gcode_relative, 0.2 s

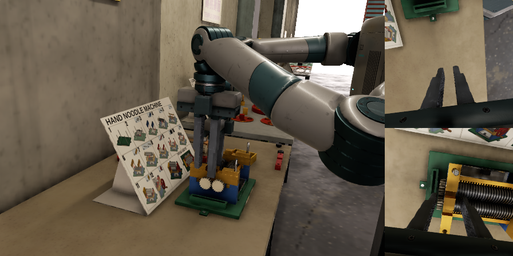R 554 104 109, 0 0 -100, -25 -97 0, 51. L 573 329 219, 0 -1 -100, -97 26 0, 19. Base. Camera 539 984 483, 10 -96 -27, -99 -11 5

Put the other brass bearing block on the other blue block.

T1 G91 G1 X-0.5 Y-0.3 Z2.5
